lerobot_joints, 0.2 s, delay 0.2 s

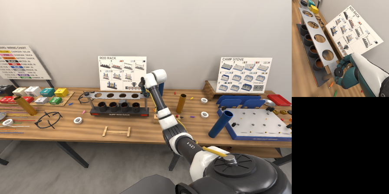R joints 35 16 88 18 -87 -4, 593 -324 250, 0 0 -100, 100 6 0, 27, tips 14 26 124, 24 68 125, 6 67 125, -10 40 63, -21 40 57. Torso joints 454. Base. Head -28 42. Camera 66 -45 763, 66 -35 -67, -47 -88 0
{"j1.pos": 35.3, "j2.pos": 15.5, "j3.pos": 88.5, "j4.pos": 17.6, "j5.pos": -86.6, "j6.pos": -3.5, "grip.pos": 28, "thumb_x.pos": 13.9, "thumb_y.pos": 25.9, "thumb_z.pos": 124.2, "index_x.pos": 23.9, "index_y.pos": 67.6, "index_z.pos": 125.0, "middle_x.pos": 6.5, "middle_y.pos": 67.3, "middle_z.pos": 125.4, "ring_x.pos": -9.5, "ring_y.pos": 40.5, "ring_z.pos": 62.8, "little_x.pos": -20.8, "little_y.pos": 39.5, "little_z.pos": 56.6, "t1.pos": 454.0, "forward.pos": 0.0, "left.pos": 0.0, "turn_left.pos": 0.0, "pan.pos": -27.9, "tilt.pos": 42.0}

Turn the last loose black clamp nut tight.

{"j1.pos": 38.7, "j2.pos": 2.4, "j3.pos": 79.1, "j4.pos": -24.1, "j5.pos": -89.7, "j6.pos": 39.4, "grip.pos": 12, "thumb_x.pos": 17.0, "thumb_y.pos": 38.9, "thumb_z.pos": 120.7, "index_x.pos": 22.9, "index_y.pos": 61.4, "index_z.pos": 123.4, "middle_x.pos": 6.3, "middle_y.pos": 61.0, "middle_z.pos": 123.1, "ring_x.pos": -10.5, "ring_y.pos": 40.6, "ring_z.pos": 58.6, "little_x.pos": -20.8, "little_y.pos": 40.1, "little_z.pos": 53.6, "t1.pos": 454.1, "forward.pos": 0.0, "left.pos": 0.0, "turn_left.pos": 0.0, "pan.pos": -27.9, "tilt.pos": 42.0}
